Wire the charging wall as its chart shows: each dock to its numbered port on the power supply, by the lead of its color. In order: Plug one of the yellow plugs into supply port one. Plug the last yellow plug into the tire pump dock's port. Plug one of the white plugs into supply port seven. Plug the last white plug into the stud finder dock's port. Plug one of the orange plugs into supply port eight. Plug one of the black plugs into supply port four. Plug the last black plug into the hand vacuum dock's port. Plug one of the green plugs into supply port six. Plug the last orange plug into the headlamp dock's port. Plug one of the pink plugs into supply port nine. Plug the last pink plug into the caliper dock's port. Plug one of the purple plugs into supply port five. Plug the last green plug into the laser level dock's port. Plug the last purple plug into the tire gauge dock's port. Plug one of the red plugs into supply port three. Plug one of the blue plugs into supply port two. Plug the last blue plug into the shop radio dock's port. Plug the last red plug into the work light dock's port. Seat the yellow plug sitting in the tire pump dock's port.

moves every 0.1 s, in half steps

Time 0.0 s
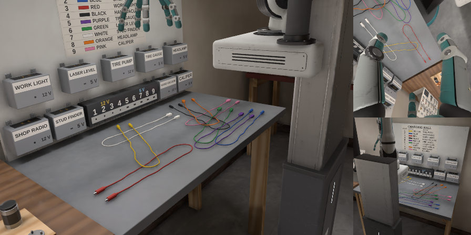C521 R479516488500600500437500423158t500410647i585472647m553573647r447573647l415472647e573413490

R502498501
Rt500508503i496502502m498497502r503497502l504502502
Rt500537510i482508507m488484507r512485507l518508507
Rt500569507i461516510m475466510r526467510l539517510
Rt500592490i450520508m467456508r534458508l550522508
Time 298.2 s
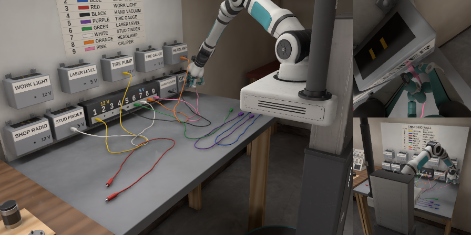C521 R512614674459583537562556445039t500528599i514504644m516522609r484522608l490505642e570497579

R496492505
R498490506
R497496503
R497502503
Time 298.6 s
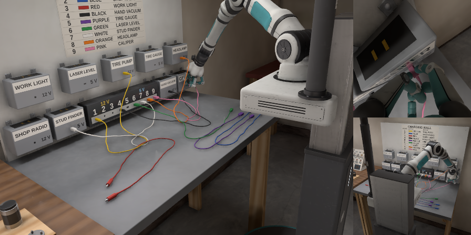C521 R512613674459583537562556445039t500528599i514504644m516522609r484522608l489505642e571497579

R497504503
R496504505
R497500503
R497496503
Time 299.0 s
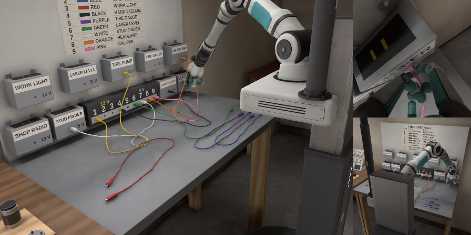C521 R512613674459583537562556445039t500528600i514504644m516522609r484522608l489505642e570497579

hold
hold
hold
R495494503
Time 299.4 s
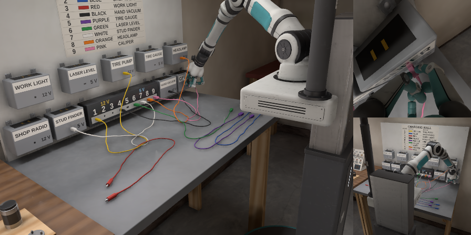C521 R512613674459583537562556445039t500528599i514504644m516522609r484522608l489505642e570497579

R495492503
R497496503
R496500505
R496502505
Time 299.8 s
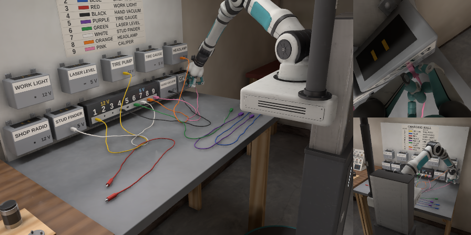C521 R511613674459583537562556445039t500528600i514504644m516522609r484522608l489505642e570497579

R495504503
R496500505
R496496505
R496494507
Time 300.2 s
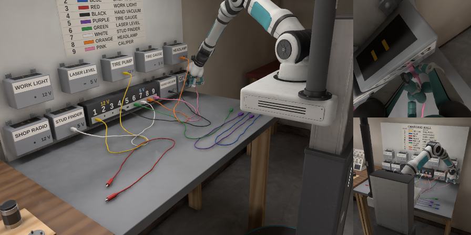C521 R511613674459583537562556445039t500528599i514504644m516522609r484522608l490505642e570497579

R497492508
R496496505
R496500505
R496502505
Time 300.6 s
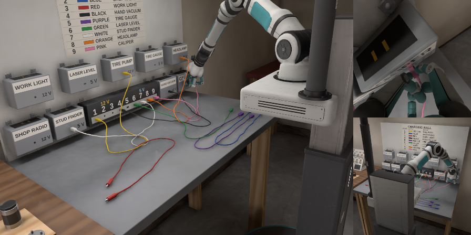C521 R511613675459583537562556445039t500528600i514504644m516522609r484522608l489505642e570497579

R496504505
R496502505
R496498505
hold
R496498505
hold
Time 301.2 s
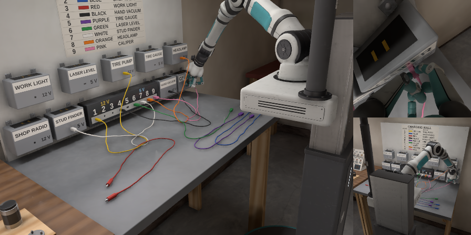C521 R511613675459583537562556445039t500528599i514504644m516522609r484522608l489505642e570497579

hold
R499500502
R504500499
R504500499
R502500501
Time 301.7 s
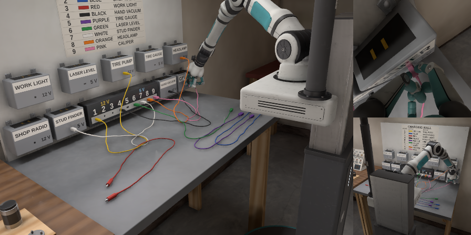C521 R512613674458583537562556445039t500528600i514502645m516522609r484522608l489503643e571497579

hold
hold
Ri506498500l494498500
hold
hold
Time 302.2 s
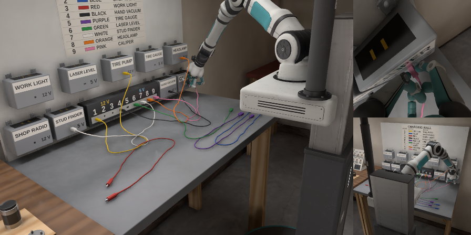C521 R512614674458583537562556445039t500528599i517501644m516522609r484522608l486502642e571497579

Ri506498500l494498500
Ri505495501l494495500
Ri503495501l494493503
Ri501495502
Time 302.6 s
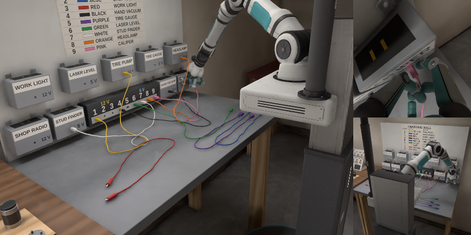C521 R512614674458583538562556445039t500528600i522496645m516522609r484522608l479496644e571497579

Ri499497501l499496503
Ri499498501l500498502
Rl501496502
Rl502495502
Rl501493502
R501496498l500492502
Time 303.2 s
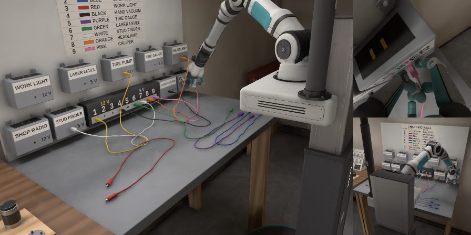C521 R512614674458583537562556445039t500528600i522493646m516522609r484522608l480495647e571497579

R509482492l499490501
R520466484l497490501
R538458468l495493500
R553460455l497503499
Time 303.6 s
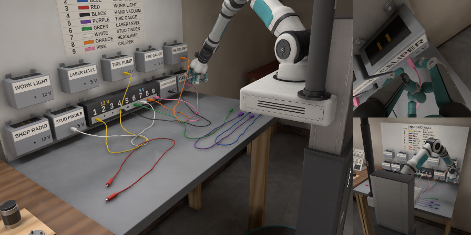C521 R518607669458583538562556445039t500528600i522493646m516522609r484522608l478485647e574490575

R565466444498500499500l500507499
R570476437494504498500
R571484433491508497500l502504500
R569492432487510496500
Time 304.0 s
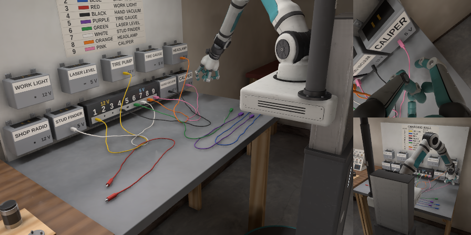C521 R533602656461585536560553440039t500528599i522493646m516522609r484522608l478492647e581478567

R566496434485510495500l501501500
R561498438487510494500
R548498451489508494500
R533500465492506497500
